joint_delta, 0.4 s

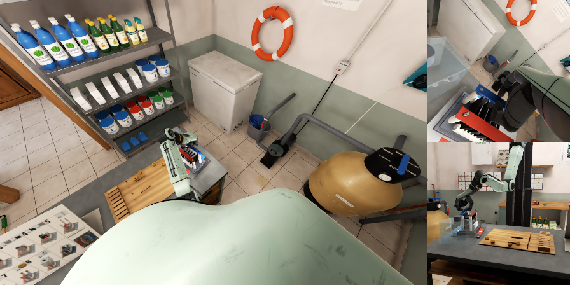R joints 19 20 88 -36 -95 55, 568 -286 154, -12 -2 -99, 12 -99 0, 5, tips 22 40 129, 24 73 131, 8 54 76, -14 51 67. Torso joints 831. Base. Camera 85 -49 940, 43 -39 -82, -67 -74 0

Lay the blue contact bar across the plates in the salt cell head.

R498498500500501503495t501507497i501494497m500500500r500500500 B500500500
